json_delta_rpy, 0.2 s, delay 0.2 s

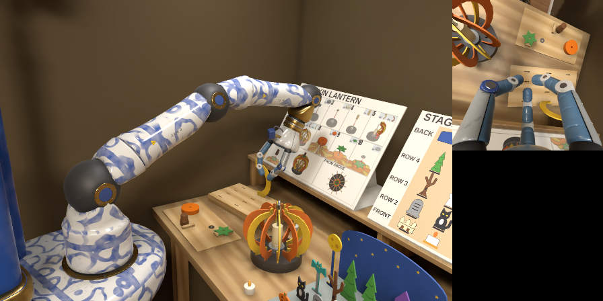R 577 -88 167, -40 24 -89, 54 84 -2, 18, tips 0 -17 147, 15 8 147, -15 8 146. Base. Camera -342 -685 616, 73 60 -33, 64 -77 1

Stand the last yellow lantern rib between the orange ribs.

{"arm": {"position": {"x": 23.6, "y": 12.5, "z": -1.5}, "rotation": {"roll": 1.5, "pitch": 1.0, "yaw": -17.8}}}
